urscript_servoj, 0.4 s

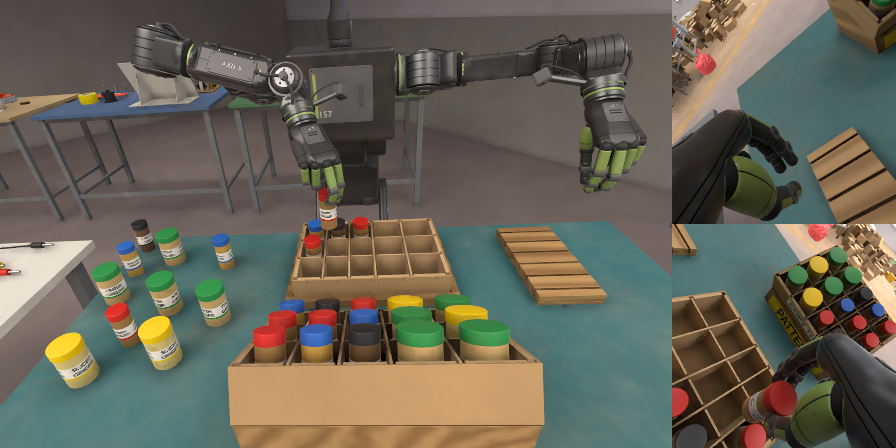R joints 116 31 -109 115 75 -55 63, 457 -23 990, -1 -1 -100, 87 49 -1, 29, tips 15 24 124, 24 68 126, 7 68 125, -10 42 56, -22 42 51. L joints 114 84 -104 99 84 -64 17, 481 458 1004, 0 -1 -100, -100 0 0, 15, tips 15 -32 124, 24 -62 126, 7 -62 125, -10 -41 66, -21 -39 59. Torso joints 375. Base. Camera 1116 47 1317, -85 -7 -51, -4 100 -7
servoj([2.0227, 0.5331, -1.9105, 2.0058, 1.3100, -0.9623, 1.1037]) # right
rq_move(178) # right
set_thumb([0.015, 0.024, 0.124]) # right
set_index([0.024, 0.068, 0.126]) # right
set_middle([0.007, 0.068, 0.125]) # right
set_ring([-0.010, 0.042, 0.056]) # right
set_little([-0.022, 0.042, 0.051]) # right
servoj([1.9915, 1.4574, -1.8131, 1.7336, 1.4704, -1.1167, 0.3003]) # left
rq_move(216) # left
set_thumb([0.015, -0.032, 0.124]) # left
set_index([0.024, -0.062, 0.126]) # left
set_middle([0.007, -0.062, 0.125]) # left
set_ring([-0.010, -0.041, 0.066]) # left
set_little([-0.021, -0.039, 0.059]) # left
set_torso([0.375])
set_base([0.000, 0.000, 0.0000])

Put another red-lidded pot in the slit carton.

servoj([1.9291, 0.4901, -1.9470, 2.0145, 1.1516, -0.9360, 1.2028]) # right
rq_move(216) # right
set_thumb([0.016, 0.037, 0.122]) # right
set_index([0.023, 0.060, 0.124]) # right
set_middle([0.006, 0.064, 0.124]) # right
set_ring([-0.011, 0.042, 0.057]) # right
set_little([-0.021, 0.041, 0.052]) # right
servoj([1.9927, 1.4576, -1.8124, 1.7346, 1.4708, -1.1186, 0.3008]) # left
set_middle([0.007, -0.062, 0.124]) # left
set_ring([-0.010, -0.041, 0.065]) # left
set_base([0.000, 0.000, -0.0003])
